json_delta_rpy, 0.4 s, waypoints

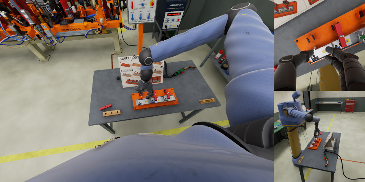R 525 -133 128, -1 -1 -100, -48 -88 1, 36, tips 0 -30 177, 15 28 178, -15 29 178. Base. Head -8 58. Camera 125 -16 844, 52 -7 -85, -14 -99 0

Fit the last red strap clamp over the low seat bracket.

{"arm": {"position": {"x": -8.5, "y": 145.1, "z": -12.8}, "rotation": {"roll": 0.4, "pitch": -0.3, "yaw": -19.3}, "thumb": {"thumb_x": 0.0, "thumb_y": -0.1, "thumb_z": 0.0}, "index": {"index_x": 0.0, "index_y": 0.1, "index_z": -0.1}, "middle": {"middle_x": 0.0, "middle_y": 0.2, "middle_z": 0.2}}, "base": {"forward": 0.1, "left": 0.1, "turn_left": 0.0}}
